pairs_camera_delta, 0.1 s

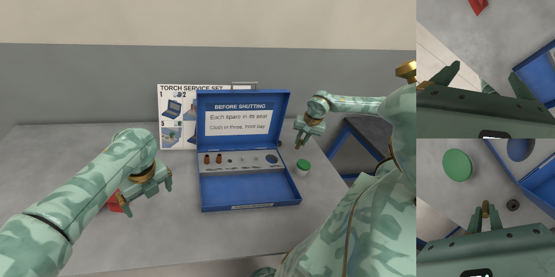R 418 15 879, -4 72 69, -92 -30 26, 17. L -162 168 538, -5 73 68, 75 -42 50, 110. Base. Camera 688, 5 -73 -69

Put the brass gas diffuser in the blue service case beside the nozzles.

R: position x=-32 y=+17 z=-40 rotation rx=-0.3 ry=-3.7 rz=-3.2 grip=-6 | L: position x=+0 y=+0 z=+0 rotation rx=+0.1 ry=+0.0 rz=+0.0 | base forward=+0 left=+0 turn_left=+0.0
